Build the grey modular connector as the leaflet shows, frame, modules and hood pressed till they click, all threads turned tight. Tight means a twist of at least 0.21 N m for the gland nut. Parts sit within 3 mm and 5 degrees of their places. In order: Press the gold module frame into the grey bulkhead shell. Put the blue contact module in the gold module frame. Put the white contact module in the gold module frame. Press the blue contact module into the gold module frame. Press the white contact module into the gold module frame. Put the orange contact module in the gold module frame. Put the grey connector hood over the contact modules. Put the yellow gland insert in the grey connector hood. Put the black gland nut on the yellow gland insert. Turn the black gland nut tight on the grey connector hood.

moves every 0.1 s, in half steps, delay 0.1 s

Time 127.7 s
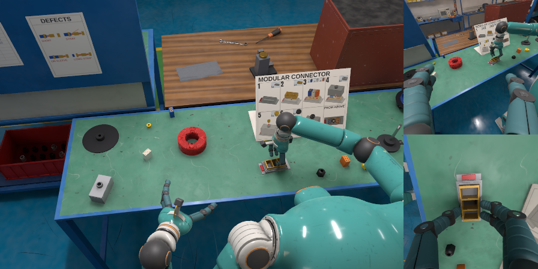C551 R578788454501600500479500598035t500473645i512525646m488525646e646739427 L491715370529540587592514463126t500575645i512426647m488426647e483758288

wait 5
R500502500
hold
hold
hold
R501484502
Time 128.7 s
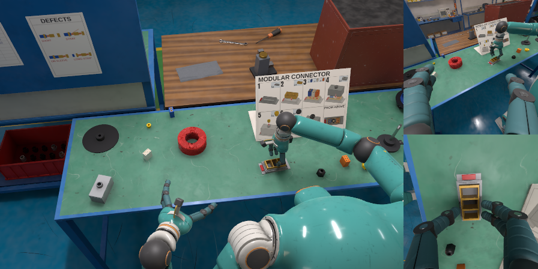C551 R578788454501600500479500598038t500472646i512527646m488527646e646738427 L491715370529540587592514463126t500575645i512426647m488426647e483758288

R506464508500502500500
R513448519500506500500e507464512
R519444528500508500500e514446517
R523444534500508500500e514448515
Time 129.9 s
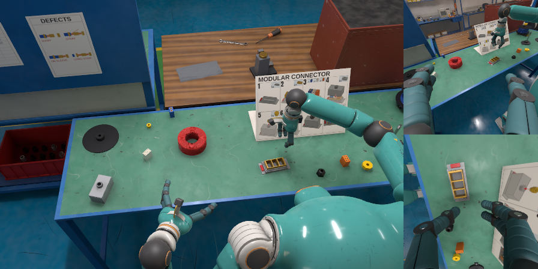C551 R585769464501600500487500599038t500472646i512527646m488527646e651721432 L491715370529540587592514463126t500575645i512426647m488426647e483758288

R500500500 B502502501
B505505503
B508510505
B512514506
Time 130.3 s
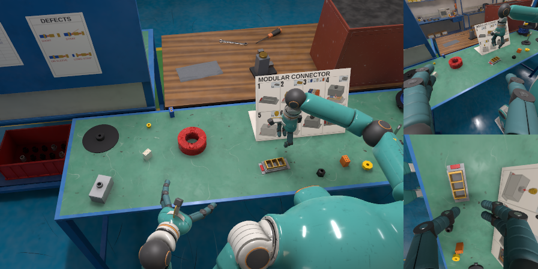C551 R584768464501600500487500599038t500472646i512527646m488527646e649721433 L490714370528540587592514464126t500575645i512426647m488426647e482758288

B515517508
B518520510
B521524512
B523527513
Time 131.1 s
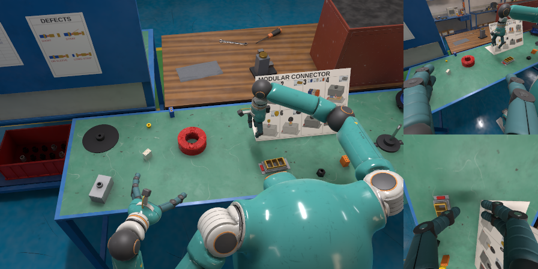C551 R553768478501600500480500598038t500472646i512527646m488527646e621721451 L466714378522540589594514470126t500575645i512426647m488426647e464758295

B532537518
B532538519
B533538519
B533539519
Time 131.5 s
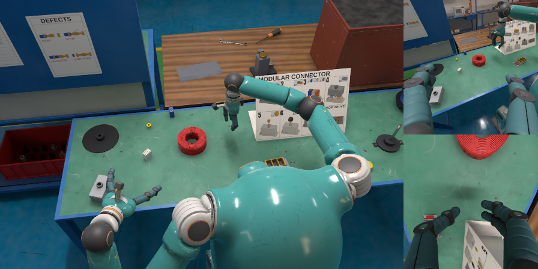C551 R528769488501600500475500597038t500472646i512527646m488527646e597721464 L446715383518540590596514475126t500575645i512426647m488426647e449758300

B533539519
B533538518
B532536518
B530535517
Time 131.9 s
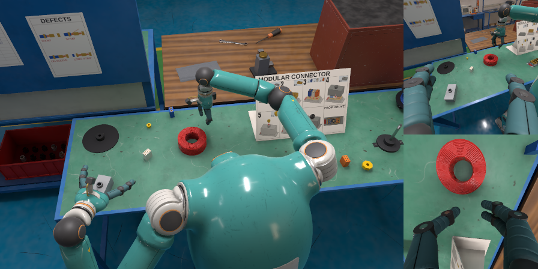C551 R501769496501600500469500595038t500472646i512527646m488527646e571721477 L425715387512540591597513481126t500575645i512426647m488426647e433758304

B529534516
B527531515
B524529514
B522526513
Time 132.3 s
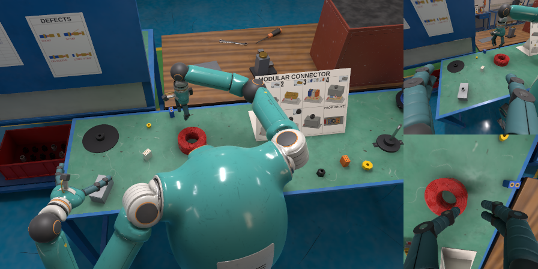C551 R477769503501600500465500594038t500472646i512527646m488527646e548721487 L407715390508540591598513486126t500575645i512426647m488426647e419758308

B520522511
B517519510
B513515508
B510512506
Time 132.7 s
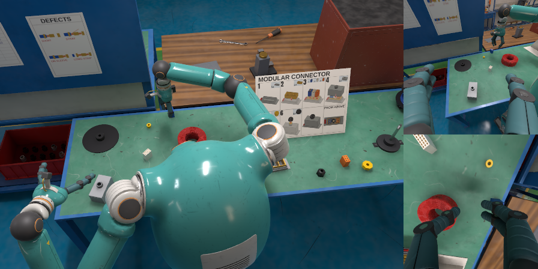C551 R460769506501600500461500592038t500472646i512527646m488527646e532721493 L394715391505540591598513489126t500575645i512426647m488426647e409758309

B507508503
B503504502
hold
hold
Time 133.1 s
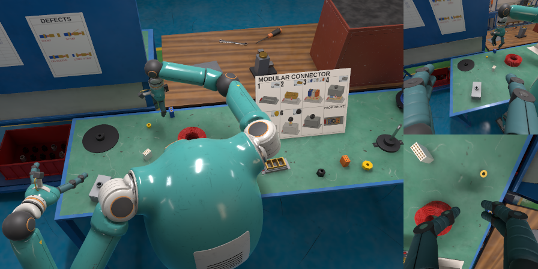C551 R454769507501600500460500592038t500472646i512527646m488527646e526721495 L389715391504540591599513490126t500575645i512426647m488426647e405758310

hold
hold
R499500502t500499500i500501500m500501500 L499500502t500499500i500501500m500501500
R504492512500504500500t500492500i500508500m500508500 L499492502497508501500t500491500i500509500m500509500
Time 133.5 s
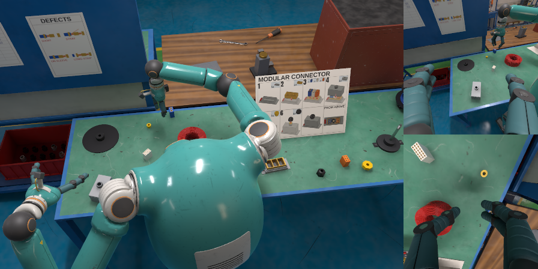C551 R454769507501600500460500592038t500472646i512527646m488527646e526721495 L390715391503540591599514490126t500575645i512426647m488426647e405758309

R508488524500506500500 L500484504493516500500t500488500i500512500m500512500
R514506542500508500500 L499490513491524499500t500489500i500511500m500511500
R517528556499510502500 L498500522490528501500t500492500i500511500m500511500
R519544562499510502500 L501512532492534502500t500494500i500511500m500511500
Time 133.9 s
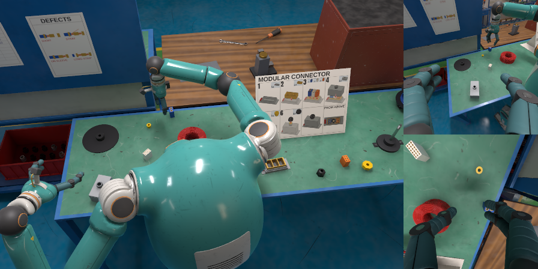C551 R456768512501600500464500593052t500465646i512533646m488534646e527721495 L390713392513544589597513479109t500564646i512438647m488438647e399753310

R520548565502510501500 L504522538492536505500t500494500i500511500m500511500
R518548557502510501500 L506530539492536505500t500494500i500511500m500511500
R514542545500508500500 L509536541494534506500t500493500i500511500m500511500e468490527
R510536533500506500500 L511540545495534508500t500492500i500511500m500511500
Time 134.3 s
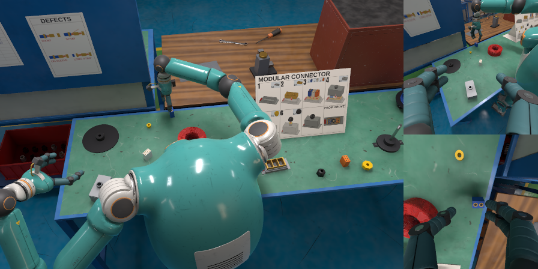C551 R460778525500600500471500596053t500464646i512534646m488535646e528724495 L391717400535550579588513454088t500556646i512451647m488451647e389750316

R506530520500504500500 L515542547495536508500t500492500i500511500m500511500
R502518511502504501500 L518542547495536511500t500491500i500505500m500505500
R501510503 L519544548496534514500t500491500i500504500m500504500
L523546550496532514500t500491500
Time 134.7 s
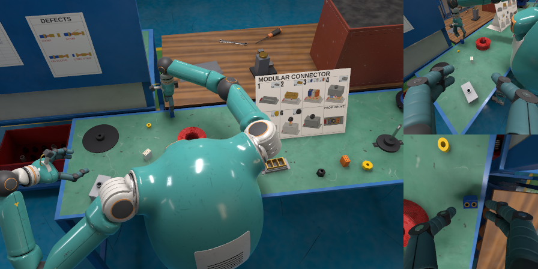C551 R462784530500600500475500597053t500464646i512534646m488535646e527726494 L395727410551556565571516431066t500546646i512463647m488463647e382749324

L524546551496532517500t500499499i500505499m500505499
R500500500 L526548552495532518500t500485497i500514497m500514497
L529548552495530518500t500496499i500503499m500503499
L533546552497530519500i500496501m500496501e464468548
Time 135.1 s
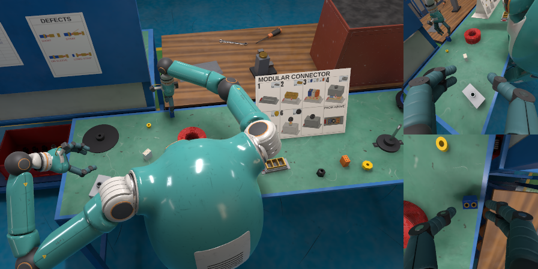C551 R462785530500600500475500597053t500464646i512534646m488535646e527727494 L400737421558565549549520415052t500537645i512469646m488469646e374746334

L535546553499530521500t500504501
L535546553498528522500
L535546553495528523500
L538544553497528524500
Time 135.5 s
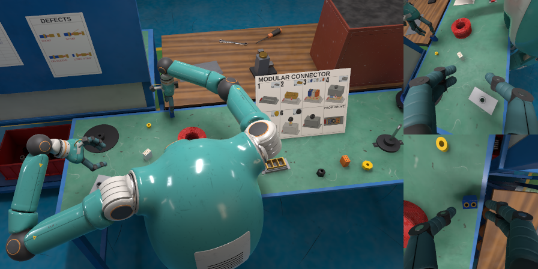C551 R462785530500600500475500597053t500464646i512534646m488535646e527726494 L408748432557575534525524406053t500536645i512466647m488466647e366739346

L539544551497526524500
L541544550495526526500
L541544550495526526500
L541544550495526526500
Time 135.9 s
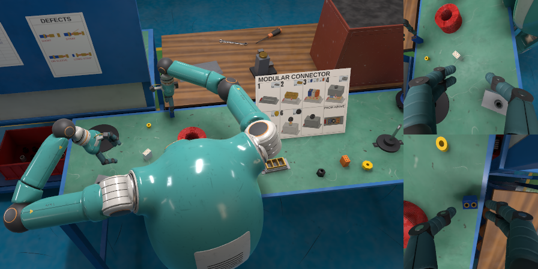C551 R462785530500600500475500597053t500464646i512534646m488535646e527726494 L416758443547586520500523403054t500536645i512465647m488465647e361733366

L543542549495526526500
L544540547495526526500
L544540547495526526500
L543540544497526524500
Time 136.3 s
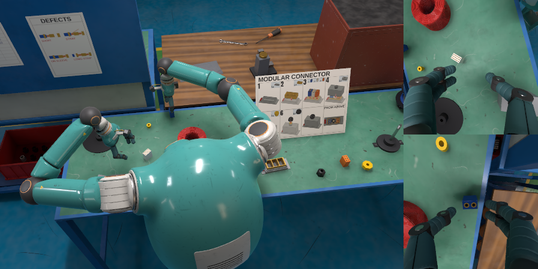C551 R462785530500600500475500597053t500464646i512534646m488535646e527726494 L425768453533594509477517404054t500536645i512465647m488465647e364737391

L542540541497526524500e535494594
L539538539497528524500e533480585
L537538538499528523500e536474578
L531532529501526520500e535480560
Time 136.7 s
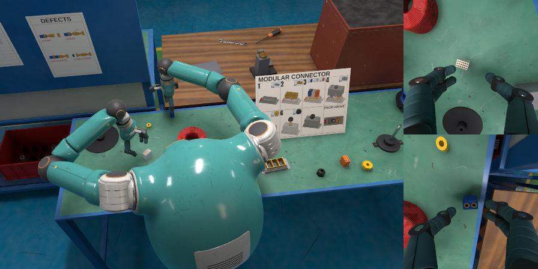C551 R462785530500600500475500597053t500464646i512534646m488535646e527727494 L434777462516599500455507411054t500536645i512465647m488465647e372737412

L523530520501524517500e528484546
L514526511501518513500e518484531
L507518507502514508500e508486517
L503508502502508504500e503492507
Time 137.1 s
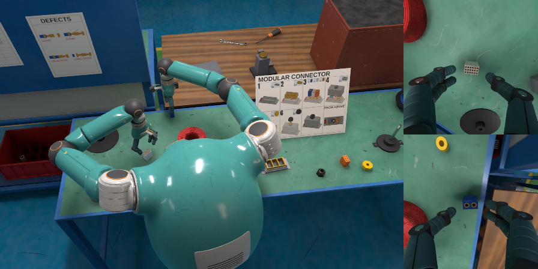C551 R462785530500600500475500597053t500464646i512534646m488535646e527727494 L438783467502600499440500420054t500536645i512465647m488465647e378732423

L503506499
hold
hold
hold
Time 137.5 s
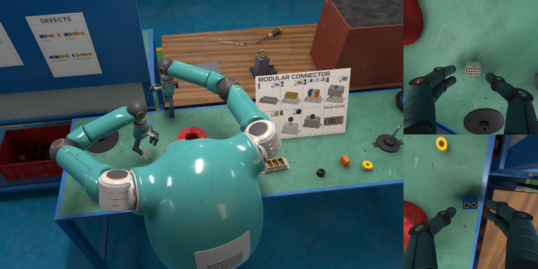C551 R462785530500600500475500597053t500464646i512534646m488535646e527727494 L439785468500600500437500422054t500536645i512465647m488465647e379732424

L500500500500502500500
hold
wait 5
R502498501
hold
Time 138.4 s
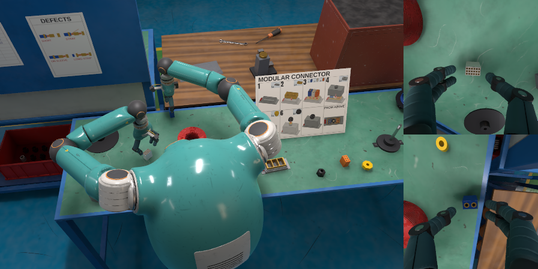C551 R462785530500600500475500597053t500464646i512534646m488535646e527727494 L439785468500600500436500423054t500536645i512465647m488465647e379732423

R500500500
hold
R500508500
R501522498500502500500
R501532498
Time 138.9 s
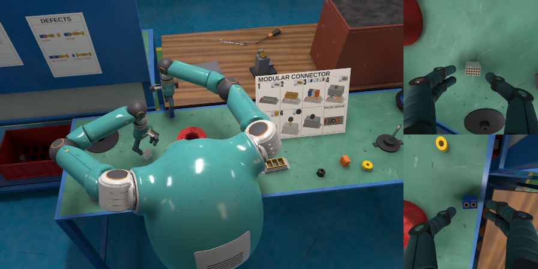C551 R462785531500600500475500597053t500464646i512534646m488535646e527727494 L439785468500600500436500423054t500536645i512465647m488465647e379732423

R500532500
R500522500499500497500
R500510500
hold
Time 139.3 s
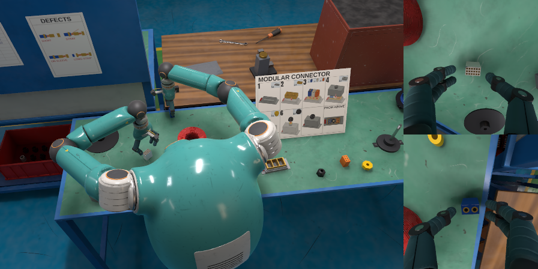C551 R462791530501600500476500597053t500464646i512534646m488535646e526730493 L439785468500600500436500423054t500536645i512465647m488465647e379732424

hold
Rt500509500i500492500m500492500
Rt500512500i500488500m500488500
Rt500512499i500488500m500488500
Rt500503499i500499500m500499500
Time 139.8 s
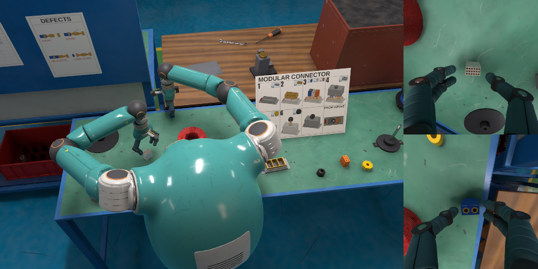C551 R462792530501600500476500597041t500471646i512528646m488529646e526730493 L439785468500600500436500423054t500536645i512465647m488465647e379732423

Rt500506498i500497499m500497499
Rt500509497i500494498m500494498
Rt500511497i500492498m500492498
Ri500492498
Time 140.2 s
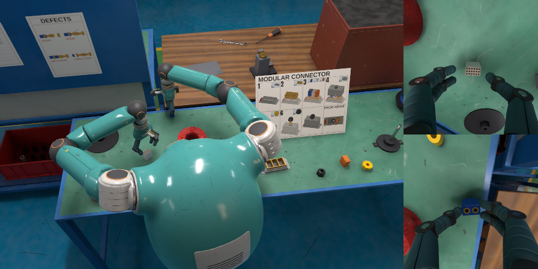C551 R462792530501600500476500597030t500477644i512524646m488524646e526730493 L439785468500600500436500423054t500536645i512465647m488465647e379732423

hold
hold
R501478498
R503452492
R507434474
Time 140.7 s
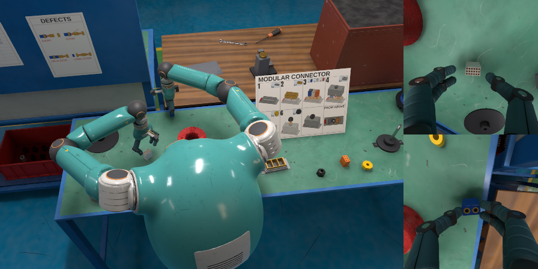C551 R462788530501600500476500597029t500477645i512524646m488524646e526729493 L439785468500600500436500423054t500536645i512465647m488465647e379732424

R513430449e544476516
R521430433e551478516
R524432425e545482512
R521440426e537478509
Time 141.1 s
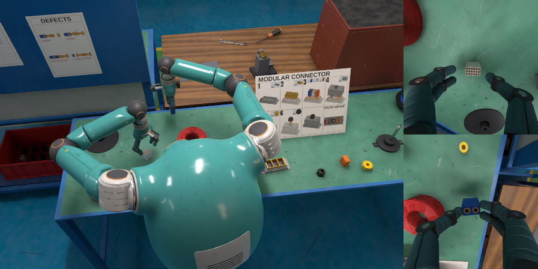C551 R465773519501600501476500597029t500477645i512524646m488524646e534724496 L439785468500600500436500423054t500536645i512465647m488465647e379732424

R519448434e531466508
R515462448e522468507
R510472462e514472504
R507488478e508484503
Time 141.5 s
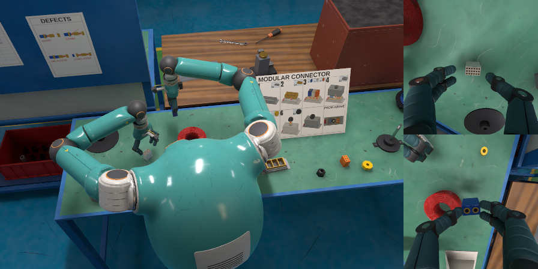C551 R469764507500600501476499597029t500477645i512524646m488524646e541718498 L439785468500600500436500423054t500536645i512465647m488465647e379732424

R502494494
hold
hold
hold
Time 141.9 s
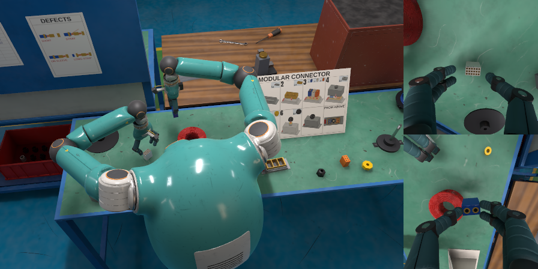C551 R470762504501600500476500597029t500477645i512524646m488524646e542716499 L439785468500600500436500423054t500536645i512465647m488465647e379732424

L494512498
L490526496502500501500
L492532497
L497528498
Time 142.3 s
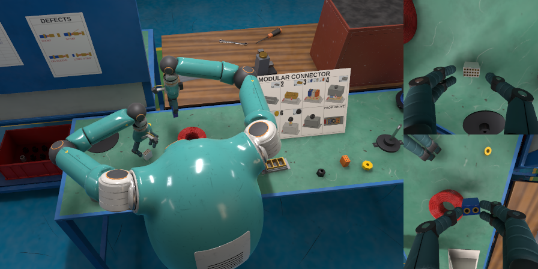C551 R470762504501600500476500597029t500477645i512524646m488524646e542716499 L438788467500600500436500423054t500536645i512465647m488465647e378733422

L500516500
L500506500
hold
Lt500496500i500504500m500504500
Lt500488500i500512500m500512500
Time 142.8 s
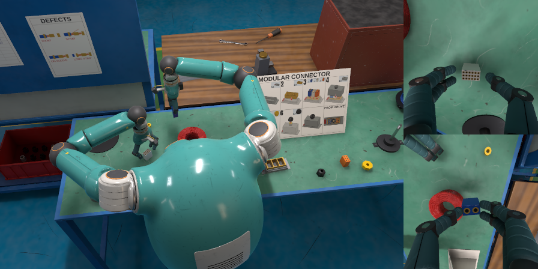C551 R469762504501600500476500597029t500477645i512524646m488524646e542716499 L438791467500600501436500423054t500536645i512465647m488465647e378735422

Lt500488500i500512500m500512500
Lt500492500i500508500m500508500
Lt500496499i500504499m500504499
Lt500493498i500506498m500506498
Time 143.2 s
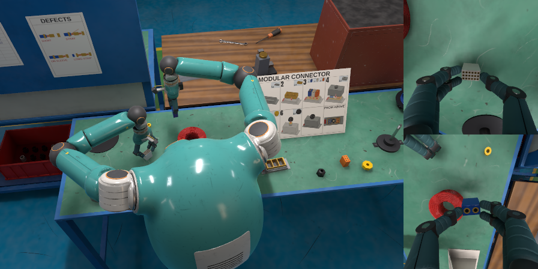C551 R469762504501600500476500597029t500477645i512524646m488524646e542716499 L437791467500600501436500423032t500525646i512476647m488476647e378735422

Lt500489496i500509497m500509497
Li500508498m500508498
Lt500490497
Li500508498
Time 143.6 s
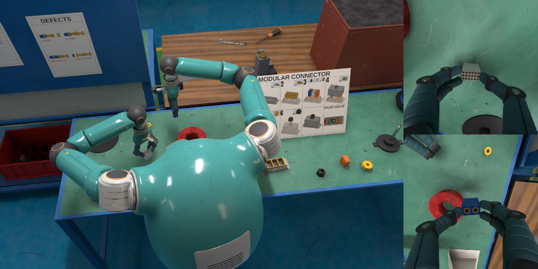C551 R469762504501600500476500597029t500477645i512524646m488524646e542716499 L437791467500600501436500423029t500523645i512477646m488477646e378735422

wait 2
L500482500500498500500
L500466500500492500500
L496464502500482500500
L494468506500472500500
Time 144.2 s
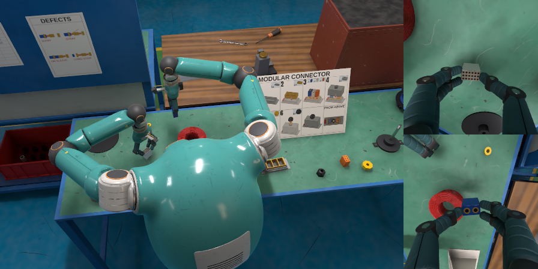C551 R469762504501600500476500597029t500477645i512524646m488524646e542716499 L437788467499600501438500421029t500523645i512477646m488477646e378733422

L490472508500466500500
L486474510500464500500
L485476512500464500500
L484478514500464500500
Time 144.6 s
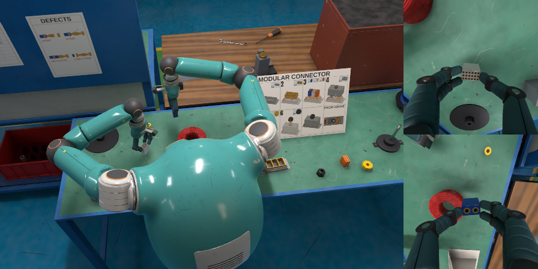C551 R470762504501600500476500597029t500477645i512524646m488524646e542716499 L435781469499600501459501409029t500523645i512477646m488477646e377730422

L483478515500464500500
L484478514498464499500
L482480513498464499500
L481480514500464500500
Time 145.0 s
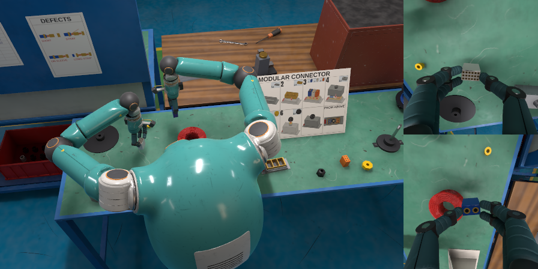C551 R469762504501600500476500597029t500477645i512524646m488524646e542716499 L432777472500600500485500401029t500523645i512477646m488477646e377728422

L481480514500464500500e497482501
L483480515500464500500e494470501
L483480515500464500500e496472502
L482482513499462502500
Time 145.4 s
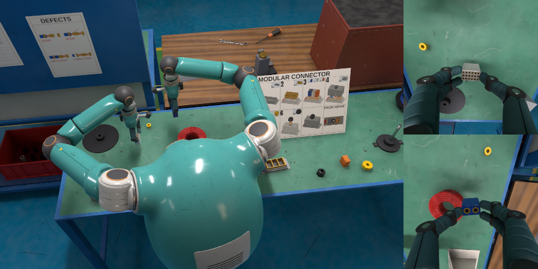C551 R469762504501600500476500597029t500477645i512524646m488524646e542716498 L428772475500600500512500401029t500523645i512477646m488477646e376724422

L481482514500462500500
L481482514500464500500
L482482513500464500500
L484482514500464500500
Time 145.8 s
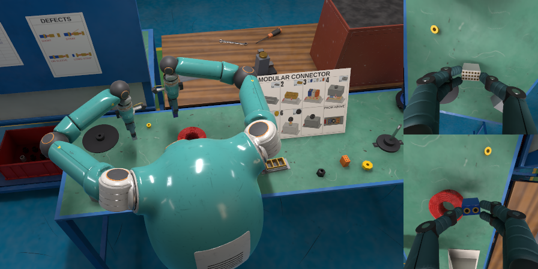C551 R469762504501600500476500597029t500477645i512524646m488524646e542716498 L424768478500600500540500408029t500523645i512477646m488477646e375721422

L484482514500464500500
L484484514500464500500
L485486512500464500500e497482501
L485486512500464500500e497470501
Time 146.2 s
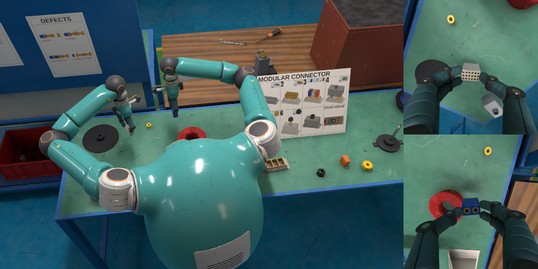C551 R469762504501600500476500597029t500477645i512524646m488524646e542716498 L420765481500600500563500422029t500523645i512477646m488477646e375719423

L489486510502468501500e498476499
L491490506502472501500
L495496504500478500500
L496498502498484499500
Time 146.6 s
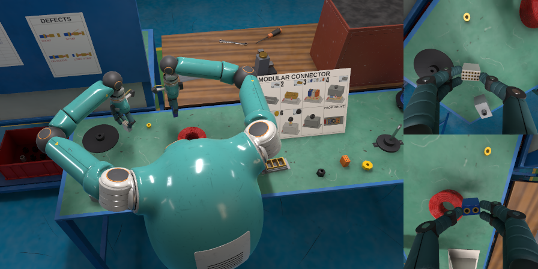C551 R470762504501600500476500597029t500477645i512524646m488524646e542716498 L418762483500600501580501440029t500523645i512477646m488477646e375714423

L499498502500492500500
L500500500
hold
hold
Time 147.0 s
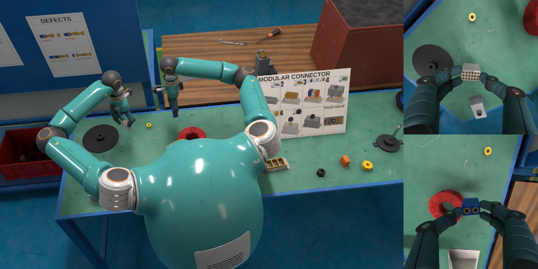C551 R469762504501600500476500597029t500477645i512524646m488524646e542716498 L417762483500600500585500447029t500523645i512477646m488477646e375714423

hold
hold
B498497494
B494494484
B489490472
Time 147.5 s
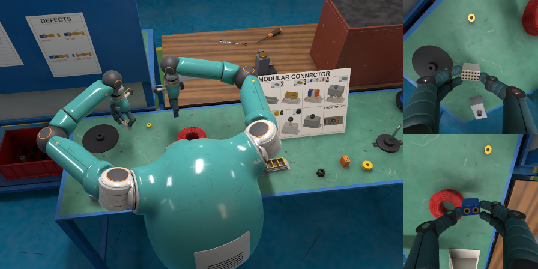C551 R471762504501600500477500597029t500477645i512524646m488524646e543716498 L419762484500600500584500445029t500523645i512477646m488477646e375714423

B484485462
B480481452
B477478443
B474477436
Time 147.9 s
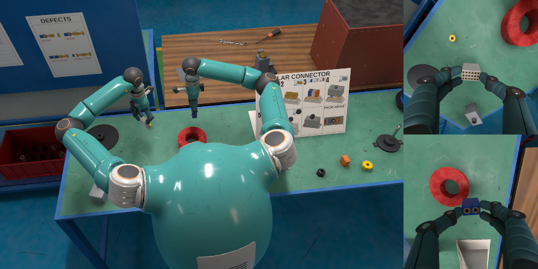C551 R495762502501600500490500599029t500477645i512524646m488524646e563716488 L441762489500600500576500435029t500523645i512477646m488477646e388714433

B471475430
B470473425
B469472422
B468472422
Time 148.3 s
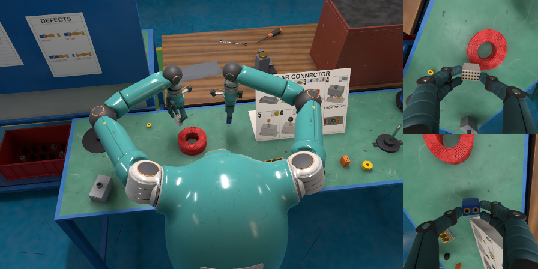C551 R535762492501600500512500599029t500477645i512524646m488524646e597716465 L478762490500600500560500420029t500523645i512477646m488477646e414714447

B468472423
B469473426
B471474429
B474476434
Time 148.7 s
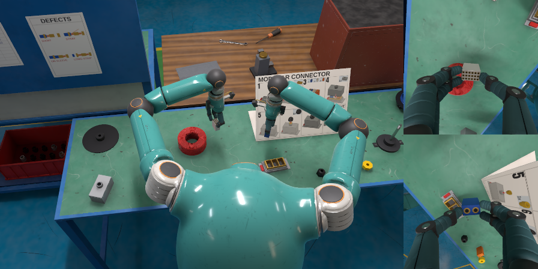C551 R573762471500600500534500594029t500477645i512524646m488524646e627716431 L518762483500600500541500409029t500523645i512477646m488477646e445714455

B477479442
B481482451
B485486461
B489489472
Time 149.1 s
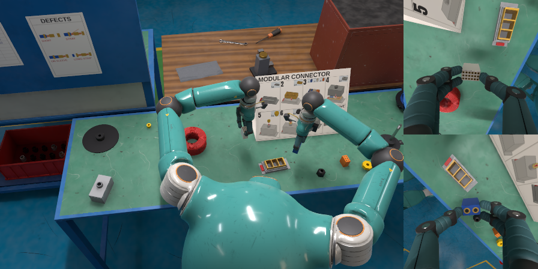C551 R598762451500600500549500587029t500477645i512524646m488524646e645716400 L545762472500600501525501403029t500523645i512477646m488477646e471714457

B493493483
hold
hold
hold
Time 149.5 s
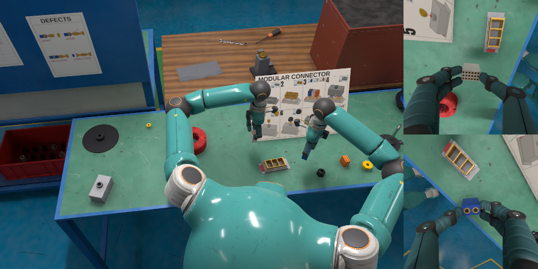C551 R603762445500600500553500585029t500477645i512524646m488524646e650716389 L552762468500600501520501402029t500523645i512477646m488477646e479714457

hold
hold
hold
hold
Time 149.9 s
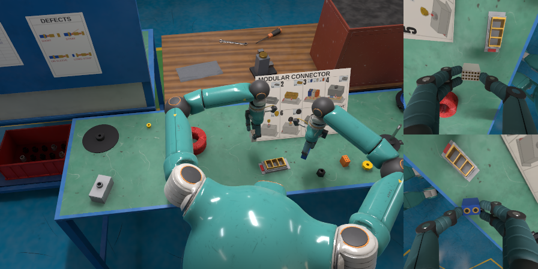C551 R603762446500600499553500585029t500477645i512524646m488524646e650716390 L552762469500600500521500402029t500523645i512477646m488477646e478714457

hold
R494486501500492500500 L487492505
R486474501500484500500e494474508 L472484511
R472482504500476500500e487466513 L453490519
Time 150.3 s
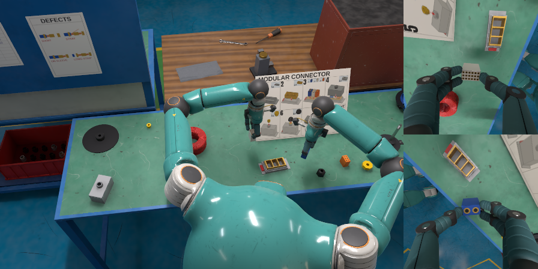C551 R602760446500600499549500587029t500477645i512524646m488524646e649716390 L550761469500600501521501402029t500523645i512477646m488477646e478714457

R461500507500470500500e477482518 L442502524
R449516510500466500500e469502524 L438508527
R443524511500466500500 L444508525
R439536512500464500500 L455508519
